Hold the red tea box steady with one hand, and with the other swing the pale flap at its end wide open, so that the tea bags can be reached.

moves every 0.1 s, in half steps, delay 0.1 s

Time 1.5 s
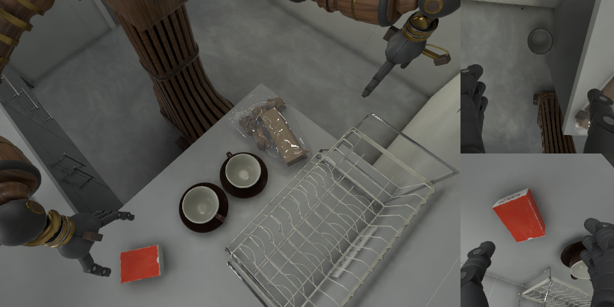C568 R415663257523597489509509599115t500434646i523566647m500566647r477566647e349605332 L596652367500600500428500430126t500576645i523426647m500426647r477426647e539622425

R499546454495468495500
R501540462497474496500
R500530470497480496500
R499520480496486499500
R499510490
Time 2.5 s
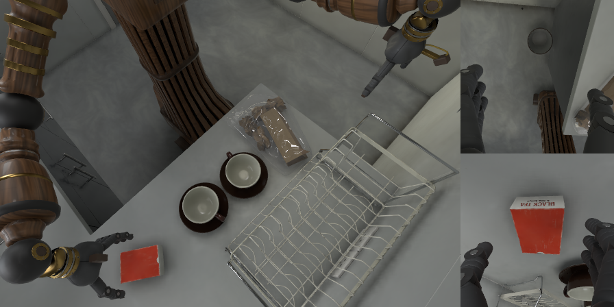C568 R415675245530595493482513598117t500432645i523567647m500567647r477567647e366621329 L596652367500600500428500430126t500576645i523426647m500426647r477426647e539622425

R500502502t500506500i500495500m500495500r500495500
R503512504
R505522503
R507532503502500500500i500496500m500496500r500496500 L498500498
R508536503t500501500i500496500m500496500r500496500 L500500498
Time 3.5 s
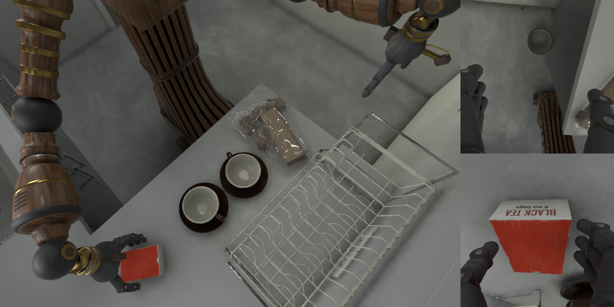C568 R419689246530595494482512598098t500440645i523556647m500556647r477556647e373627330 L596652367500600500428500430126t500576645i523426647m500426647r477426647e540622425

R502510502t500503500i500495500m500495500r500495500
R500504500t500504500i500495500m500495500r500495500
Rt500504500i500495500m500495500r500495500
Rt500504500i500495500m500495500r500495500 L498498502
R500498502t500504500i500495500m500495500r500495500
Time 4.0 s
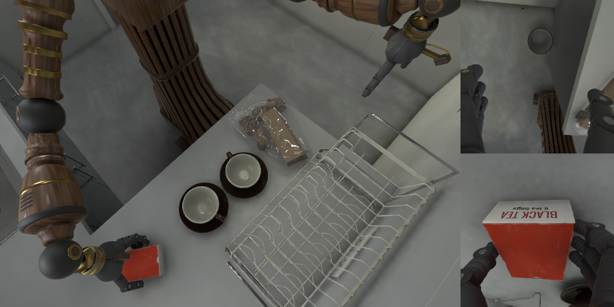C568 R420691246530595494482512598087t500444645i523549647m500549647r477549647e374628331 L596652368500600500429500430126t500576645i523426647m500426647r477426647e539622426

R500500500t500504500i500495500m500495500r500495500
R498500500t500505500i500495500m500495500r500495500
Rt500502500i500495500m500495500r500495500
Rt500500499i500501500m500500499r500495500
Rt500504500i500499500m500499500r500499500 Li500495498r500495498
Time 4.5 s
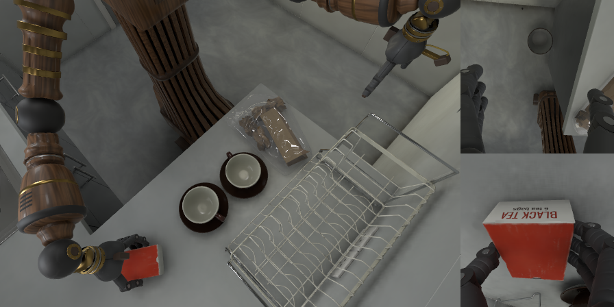C568 R420691246530595494482512598080t500447645i523544647m500544647r477543647e374628331 L596652367500600500428500430126t500576645i523426647m500426647r477426647e539621425

Rt500506500 Li500485492r500485492
R502500500t500508500i500497500m500497500r500499500 Li500481490r500481490
Rt500506500r500498500 Li500478486r500478486
Rr500497500 Li500484489r500484489
Li500490492r500490492
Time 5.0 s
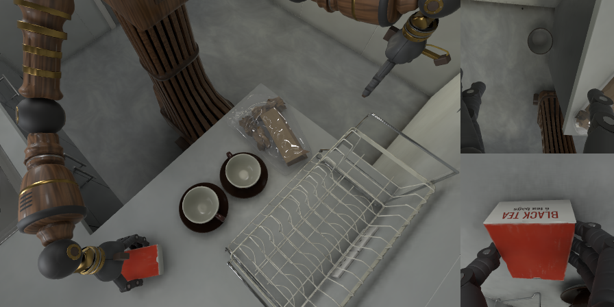C568 R420691246530595494482512598078t500448645i523545647m500544646r477544647e374628331 L596652367500600500428500430126t500576645i523405635m500426647r477405635e540622425

Li500495496r500495496
L500500500
R500496500t500507501i500495500m500496500r500496500 L498500498t500495500m500505500
R500490500t500511501i500493500m500494500r500494500 L493498497496506499500t500488500m500512500
R500478500t500512500m500493500r500493500 L487498494492512499500m500512500
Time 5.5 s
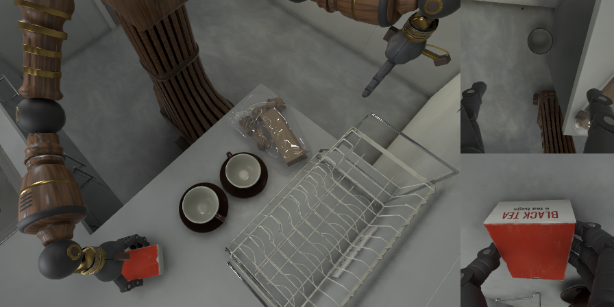C568 R420690246530595494482512598078t500449645i523545647m500544646r477544647e374628331 L596652367500600500428500431126t500573645i523397629m500429647r477397629e539622425

R502464502500500498500t500512500i500492500m500492500 L478498489490518499500t500490500m500510500
R510450503499498496500 L474496486486522498500t500494500m500504500
R529438506499494496500 L472500486484524498500t500500499m500503500
R546428510501492496500 L473500484484526498500t500501500
R559428520501488496500 L471500484484528498500t500499500
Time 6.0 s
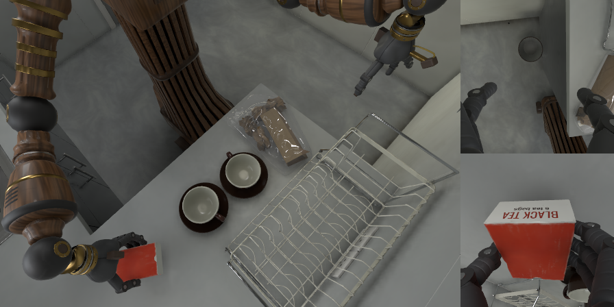C568 R424677247532595494480513597076t500450645i523544647m500544647r477543647e371625330 L589652363500599487416493447104t500562645i523397629m500441647r477397629e535628427

R569434529501486496500 L467498484484528498500t500499500m500502500
R574446538502484498500 L465498485484526498500t500491501i500502501m500514501r500502501
R579456543502482498500 L465498485484526498500t500497500i500500499m500500499r500500499
R582470549502482498500 L467498484482526499500t500492501i500501501m500511501r500501501
R582478553500484498500 L467498484482526499500t500501499i500498499m500493499r500498499
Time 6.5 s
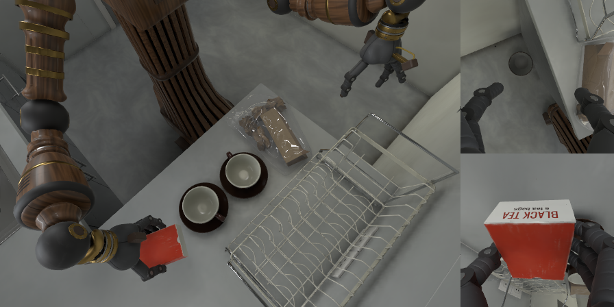C568 R444662257535594500466512593076t500450645i523544647m500544647r477543647e379626328 L580652358497596472405489472094t500558646i523399630m500447647r477399630e530634430

R585486555500484498500 L466500487484528498500
R585492557502484498500 L466498489484528498500
R583496559501486496500 L468498488482526499500
R581498561501486496500 L468498486482526501500i500499499r500499499
R579500561501486496500 L466498489484526500500
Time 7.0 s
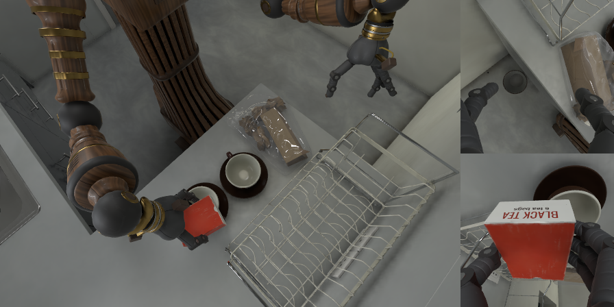C568 R468660273537593506453513587076t500450645i523544647m500544647r477543647e394635331 L571652354489590457401488500100t500559645i523399630m500442646r477399630e525640433

R580500563501486496500 L468498488482526499500
R580502563503486495500 L468500488482528499500
R578502566503488495500 L468498490482528501500
R576500568503488493500 L468498490482526501500i500498498
R574500568503488494500 L468498490482526501500r500498498
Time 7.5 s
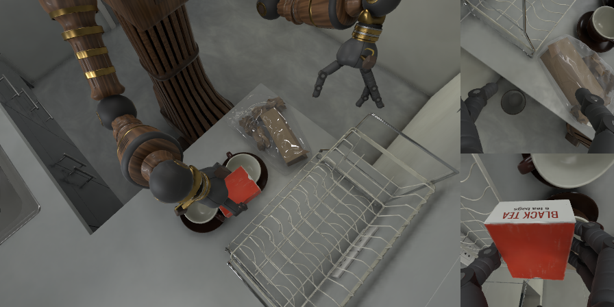C568 R488660289539591512444513581076t500450645i523544647m500544647r477543647e413642340 L563651351479583448404491525100t500559645i523399631m500442646r477399630e522643436

R574500566503488494500 L468498488482526501500
R574500566505488493500 L470500488482526501500
R574500566505488493500 L470500488482526501500
R574500568503486494500 L470498490482524501500
R573498571503486493500 L475496491482522503500
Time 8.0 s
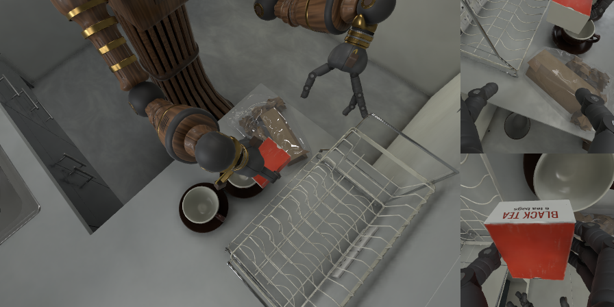C568 R511661310543588521434514574076t500450645i523544647m500544647r477543647e431646352 L553651347463572441414498551100t500559645i523399631m500442646r477399631e521645437

R570498569503488493500 L479498493484518502500
R565498559503490493500 L483500494486514500500
R553498549503492495500 L485502494490512501500
R540498537501494496500 L487502492494508501500
R526500525501496496500 L489504492
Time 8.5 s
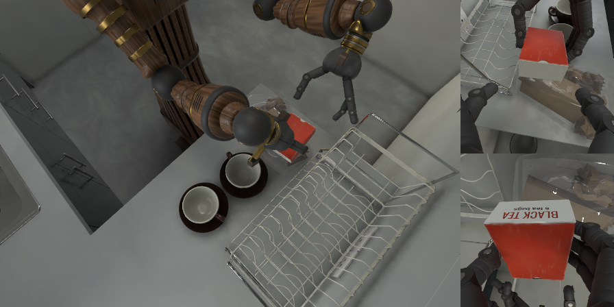C568 R529660326545585528428516567076t500450645i523544647m500544647r477543647e446645364 L548651345454564439423504563100t500559645i523399631m500442646r477399631e520646438

R512500512
L498500498
hold
hold
hold
hold
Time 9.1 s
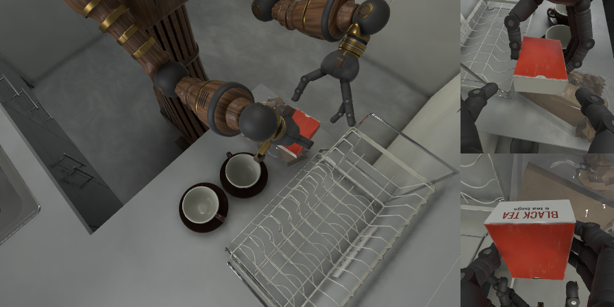C568 R532660328546584529427516566076t500450645i523544647m500544647r477543647e448644367 L547651344453564439423505564100t500559645i523399631m500442646r477399631e519646437

R498498500
hold
L498498502
R496498503
R500500502 L502500502
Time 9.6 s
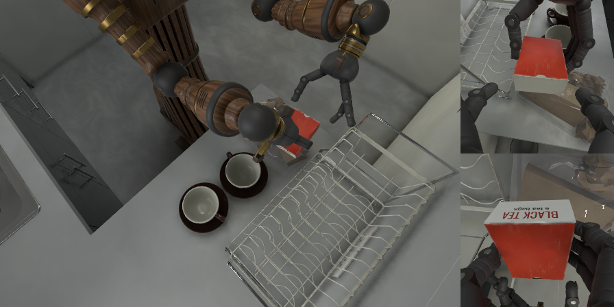C568 R531660328546584529427516567076t500450645i523544647m500544647r477543647e448644367 L546651344453564439423505564100t500559645i523399631m500442646r477399631e519646437

Lt500499500i500498498m500502500r500498498
L495502497t500495500m500506500
R500498500 L488506490500502498500
L484508486i500498498m500506500r500498498
L482508484498502498500m500506500
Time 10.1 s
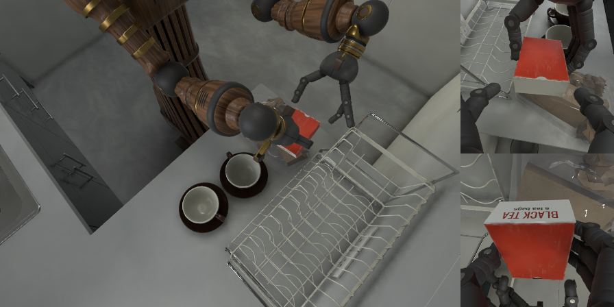C568 R531660329546584529427516566076t500450645i523544647m500544647r477543647e448644367 L546652343453564439423505564093t500556645i523399631m500446646r477400631e518646436

R498500498 L484508484t500498500m500506500
L488506490t500498500m500506500
L493504493500500498500t500496500m500506500
Lt500496500m500506500
Lt500495500m500505500
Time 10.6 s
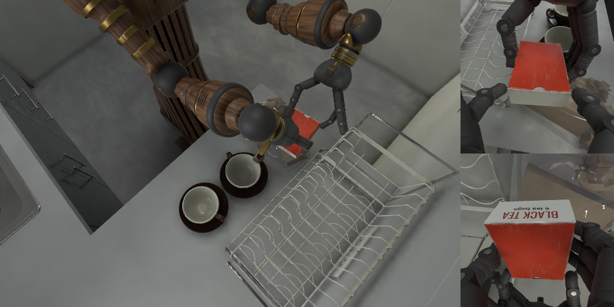C568 R531660328546584529427516567076t500450645i523544647m500544647r477543647e448644367 L542654339454564439424507565082t500554645i523400631m500454646r477400632e514646434

R500498502 Lt500496500m500501500
Lt500498500m500504500
L498498502t500495501i500500499m500510500r500499499
R498498498 Lt500492501i500503503m500515499r500503503
L499500496i500506505m500515499r500506505
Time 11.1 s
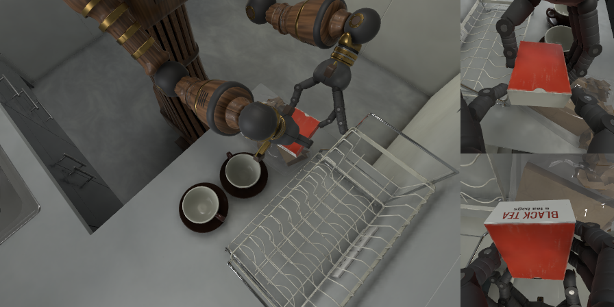C568 R531660329546584529427516566076t500450645i523544647m500544647r477543647e448644367 L542654340454564438424507565077t500551645i523400632m500457646r477400632e514646434

R500500500 Lt500489500i500506505m500516498r500507506
Li500506504r500507505
Li500505504r500505504
Li500504503r500505503
Li500505503r500505503
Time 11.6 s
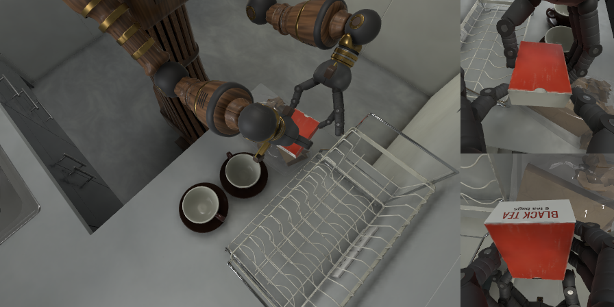C568 R531660328546584529427516567076t500450645i523544647m500544647r477543647e448645367 L542654339454564439424507565075t500551645i523409639m500458647r477409638e514646434

Li500503502
Li500501500r500504502
Li500501501r500504502
hold
L499498506i500503502r500504502
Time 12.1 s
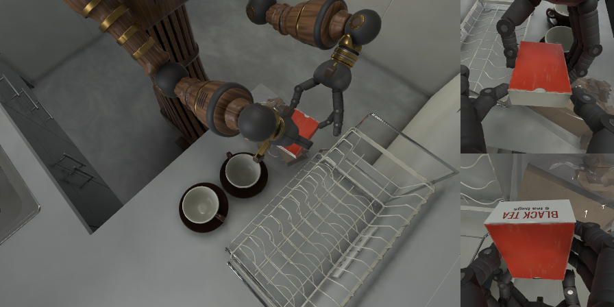C568 R531660328546584529427516567076t500450645i523544647m500544647r477543647e448645366 L542654339454564439424507565075t500551645i523413641m500458647r477415642e514646434

Li500499499r500504502
hold
L500498502i500499499r500503501
Li500502501
L502500500
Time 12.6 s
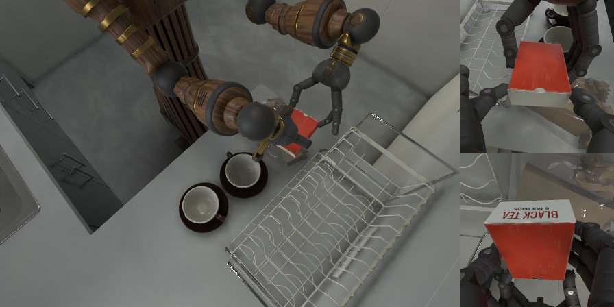C568 R531660329546584529427517566076t500450645i523544647m500544647r477543647e448644367 L542654340454564439424507565075t500550645i523413641m500458646r477420644e514646434

L502498502i500504502r500501500
L504498501
L505498503
L505496505i500503501
L505496507
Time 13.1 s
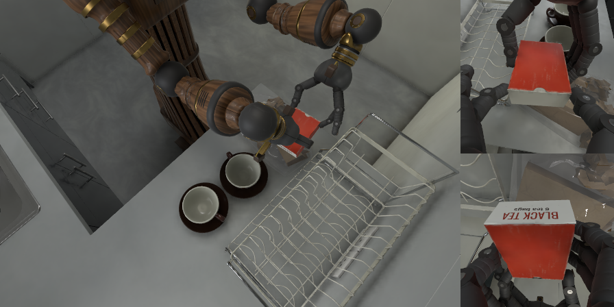C568 R532660329546584529427517566076t500450645i523544647m500544647r477543647e448644367 L543654340454564439424507565075t500550645i523417643m500458646r477422645e515646434

L506496511i500503501
R494500497 L508496513i500503501
R493502495498500502500 L512496514
R495502493 L516500514
R498500498500500500500 L514504514
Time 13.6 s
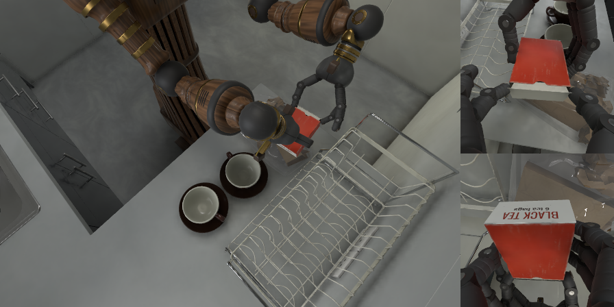C568 R531660329545584529427516566076t500450645i523544647m500544647r477543647e448644367 L544654342454564439424507565074t500550645i523422645m500458646r477422645e516646436

L512506514
L512510516
L512512516
L512514512
R502500500 L511516508
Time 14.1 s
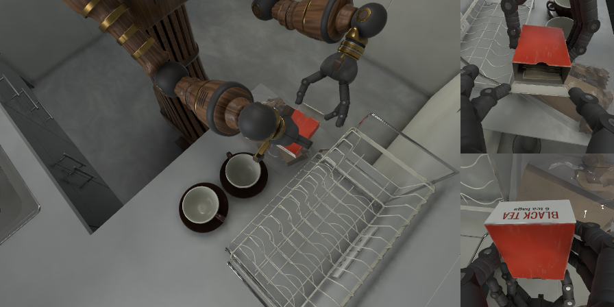C568 R531660328545584529427516566076t500450645i523544647m500544647r477543647e448644367 L548656346454564439424507565074t500550645i523422645m500459646r477422645e519647440

L507516507
L505512505
L503508504
hold
R498498500
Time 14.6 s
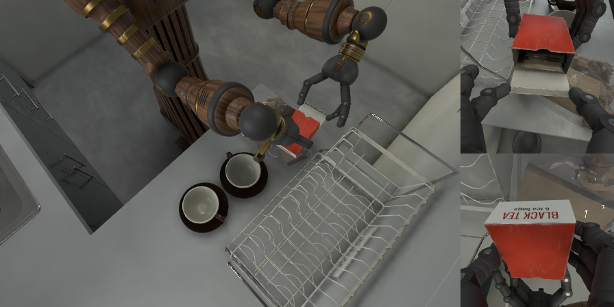C568 R531660328545584529427516566076t500450645i523544647m500544647r477543647e448644367 L550660347454564439424507565074t500550645i523422645m500459646r477422645e520648442

hold
hold
Lt500493500m500510499
L500498502t500498500m500503500
L501498504t500501500m500499500
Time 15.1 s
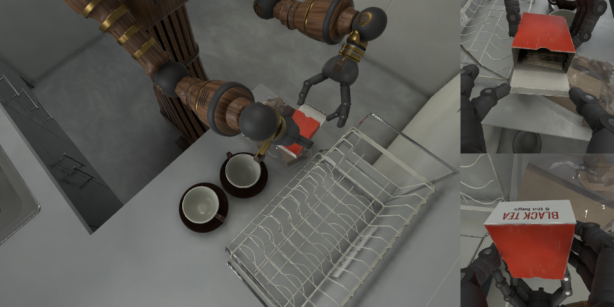C568 R531660328545584529427516566076t500450645i523544647m500544647r477543647e448644367 L550660347454564439424507565074t500550645i523422645m500459646r477422645e520648442

L503496508t500502500m500498500
L512492514t500503501m500497500
R502500498 L521488521t500505501i500498499m500495500r500498499
R491500491500502500500 L529480532t500517501i500488494m500479500r500488494
R479498483498504500500 L532470542t500519500i500483491m500477500r500486492
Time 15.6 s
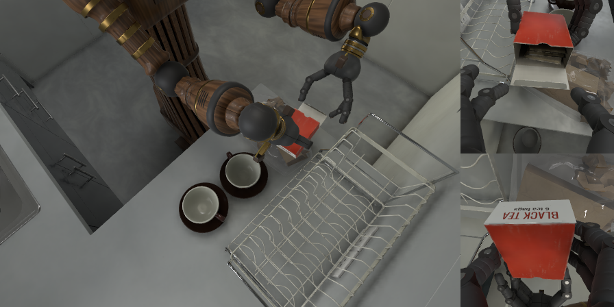C568 R531660328545584529427516566076t500450645i523544647m500544647r477543647e448644367 L553659350454564439424507565081t500554646i523422645m500455646r477422645e522648444

R463498469498506502500 L535462547t500513500m500482500r500483490
R449500455499508504500 L537458547t500506498i500488491r500486490
R435502441499510504500 L534460538t500499499r500489492
R428502434497512505500 L526466527
R426502432497514507500 L517472518t500499499i500497497r500496497
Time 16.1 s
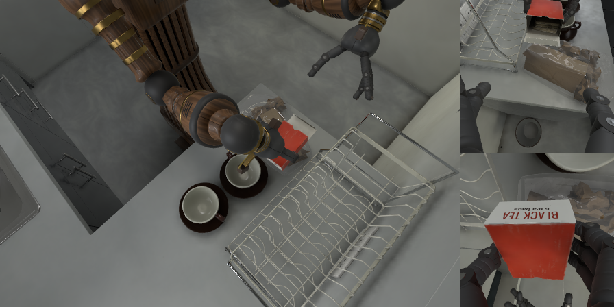C568 R520661318545586525431516571076t500450645i523544647m500544647r477543647e439646359 L563649362454564438424507564120t500570646i523404635m500432647r477401632e533646453

R424502432497512507500 L512480512i500496497
R424502432495512507500 L507490507
R424502434495512507500 L503496504
R422500434497514507500 Li500496496
R420498435497514507500 Li500496496
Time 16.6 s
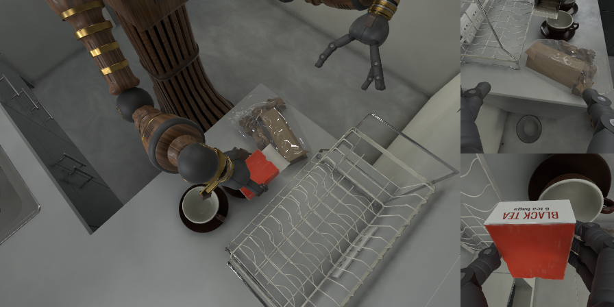C568 R499662298542590516439514578076t500450645i523544647m500544647r477543647e421645346 L566645365454564439424507565119t500569645i523402633m500432647r477397629e537644455

R420498436497512505500
R418500437499512504500
R418500437499514504500
R419496439499514504500
R417496441501514504500
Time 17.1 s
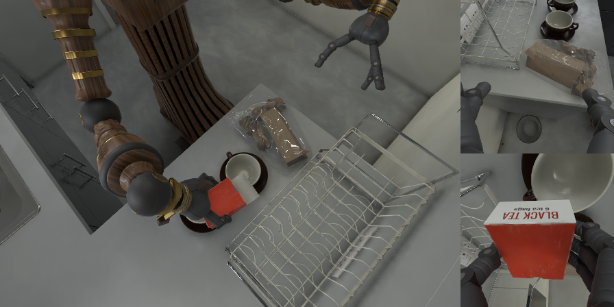C568 R477662280539592509449513585076t500450645i523544647m500544647r477543647e402639336 L566645365454564439424507565119t500569645i523402633m500432647r477397629e537644455

R417498443501514504500
R417500443500514502500
R417502443500514502500
R415508445500514502500
R416514447500516502500
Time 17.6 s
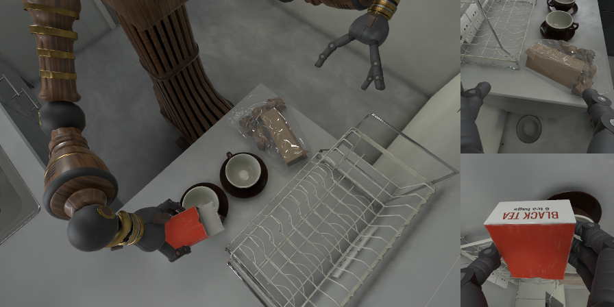C568 R453662264537593504461511591076t500450645i523544647m500544647r477543647e384630329 L566645365454564439424507565119t500569645i523402633m500432647r477397629e537644455

R416522449498518502500
R419532453498516502500
R424546460499516504500
R429560468499516506500
R442564478497512507500
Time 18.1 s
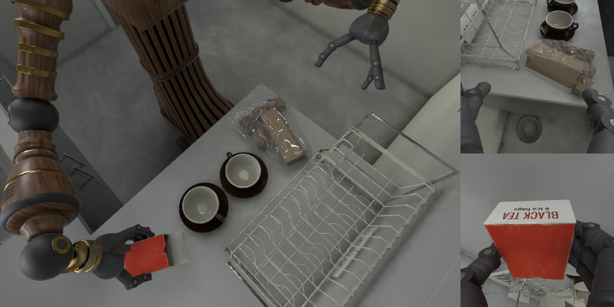C568 R430670250535594499475511596076t500450645i523544647m500544647r477543647e373624328 L566644365454564439424507565119t500569645i523402633m500432647r477397629e537644455

R456562490497508507500
R471552496499504504500
R486544498499502504500 L500498502
R498534500
R504526499 L502500500
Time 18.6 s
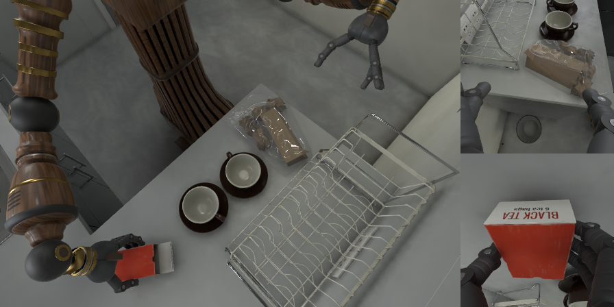C568 R419686247531595495482511598076t500450645i523544647m500544647r477543647e373626330 L565644365454564439424507565119t500569645i523402633m500432647r477397629e537644455

R502516500
R498508500
R498502500
hold
R498500500
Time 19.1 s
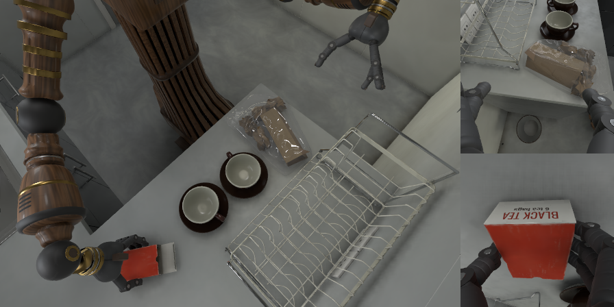C568 R419690246530595495481511598076t500450645i523544647m500544647r477543647e375627330 L566644365454564439424507565119t500569645i523402633m500432647r477397629e537644455

L500500500
hold
hold
hold
L500498500
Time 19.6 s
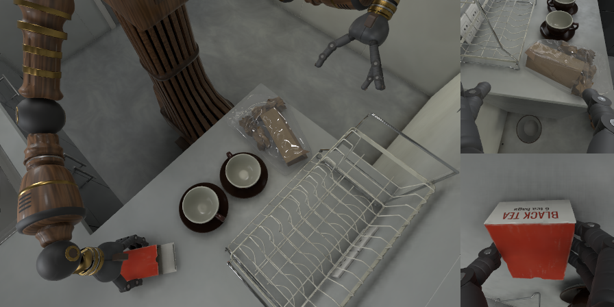C568 R419691246530595495482511598076t500450645i523544647m500544647r477543647e374627330 L566645365454564439424507565119t500569645i523402633m500432647r477397629e537644455

R500498502
R500500500
R498500500
hold
R498500500t500506501i500497500m500497500r500497500
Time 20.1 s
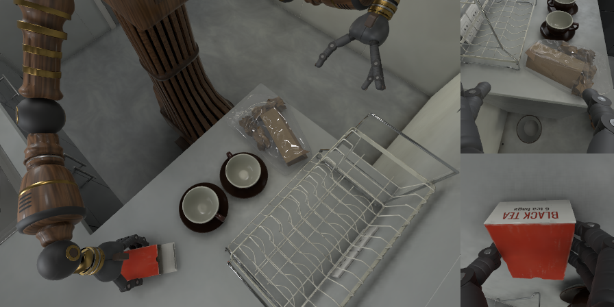C568 R419690246530595495482511598076t500450645i523544647m500544647r477543647e374627330 L566644365454564439424507565119t500569645i523402633m500432647r477397629e537644455

Rt500499500i500500501m500499500r500499500
Rt500498500i500502500m500502500r500502500
Rt500498500i500503500m500503500r500503500
R502496500t500497500i500504500m500504500r500504500
R502492502t500493500i500508500m500509500r500510500
R502484502t500485500i500516500m500517500r500517500
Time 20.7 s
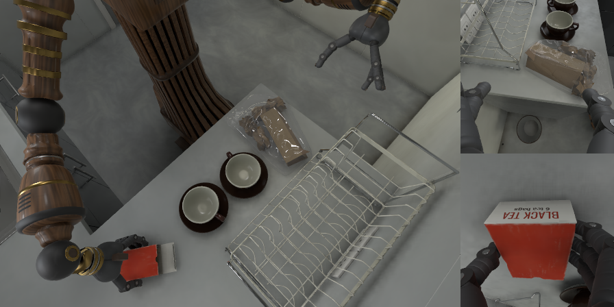C568 R419690246530595495482511598082t500447645i523547647m500547647r477546647e374627330 L566644365454564439424507565119t500569645i523402633m500432647r477397629e537644455

R500470502t500484500i500519500m500520500r500520500
R495454505i500514499r500515499
R497438507
R502426512
R503420520502500500500
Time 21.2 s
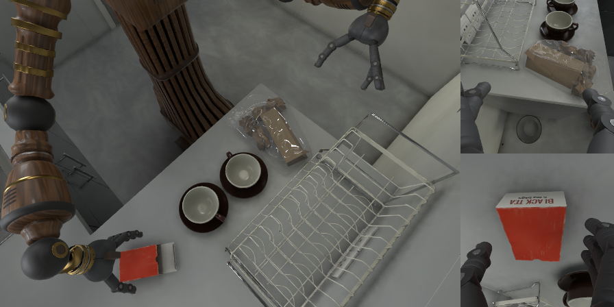C568 R418680247530595494482511598120t500430645i523567647m500568647r477567647e369624330 L565644365454564439424507565119t500569645i523402633m500432647r477397629e537644455

R498426529t500500499i500501500 L500500500
R495438533t500501500
R493456535t500501500
R494472531t500499500
R497484521
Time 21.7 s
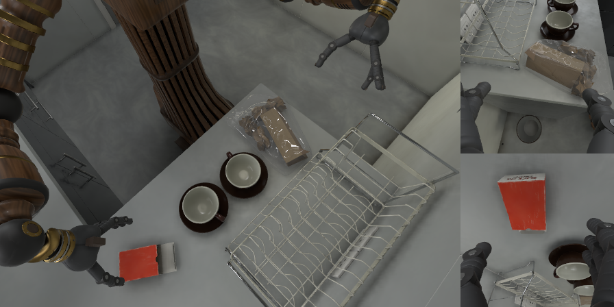C568 R418662255530595495482511598120t500430645i523569647m500568647r477568646e356613331 L566644365454564439424507565119t500569645i523402633m500432647r477397629e537644455

hold
R496498503 L498498500
Rt500501500
hold
hold
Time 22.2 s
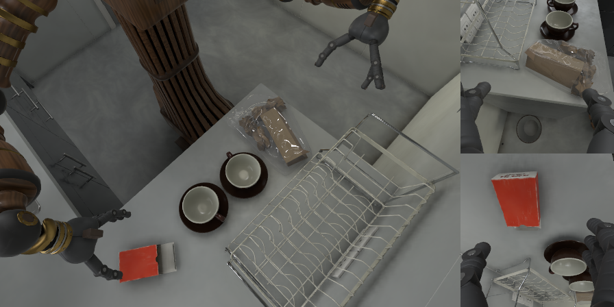C568 R418660258530595495482511598121t500429645i523569647m500568647r477568646e352609331 L566644365454564438424507565119t500569645i523402633m500432647r477397629e537644455

hold
hold
hold
hold
hold
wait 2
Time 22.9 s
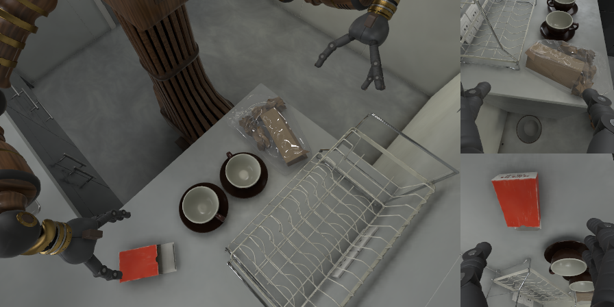C568 R418660257530595495482511598120t500430645i523569647m500568647r477568646e352609331 L566644365454564439424507565119t500569645i523402633m500432647r477397629e537644455

hold
hold
hold
hold
hold
hold
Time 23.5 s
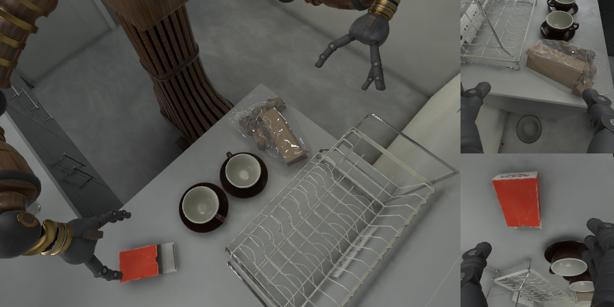C568 R418661257530595495482511598120t500430645i523569647m500568647r477568646e352609331 L566645365454564439424507565119t500569645i523402633m500432647r477397629e537644455

L498498502
L502500502
hold
L502500500
hold
hold
hold
R496498501
hold
hold
hold
L498498502
R500500502
R500500500
L500500498
hold
hold
hold
hold
hold
hold
hold
hold
L499498504
R500498502 L499498504
R502500500 L502500502
R504500497 L504500499
R504500499
hold
L498498502
L497498505
R494496501 L496498501
hold
R500502498
hold
R498498500
hold
R500498502
hold
R502500500
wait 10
R498498502
R502500500
R504500499
hold
R500498500
R498498500 L498498500
hold
R496500501 L498500498
hold
hold
L500498502
hold
R500498502
R500500500 L500500498
R498500500 L500500498
hold
hold
hold
hold
R502500500
hold
hold
R500498500
hold
hold
R498500502
hold
R500498500
R506498497
R506500499
hold
hold
hold
hold
hold
R496498501 L496498501
hold
R496500501
L500500498
hold
hold
hold
hold
hold
hold
L500500502
hold
hold
hold
hold
hold
hold
hold
hold
hold
R498498502 L498496502
hold
hold
R504500497
L502500502
hold
hold
hold
L498500498
hold
hold
hold
hold
hold
L498498500
R498500500
L500500498
hold
hold
hold
hold
R502500500
hold
R500498500
hold
hold
R498498502
hold
R504500499
R504500499
done
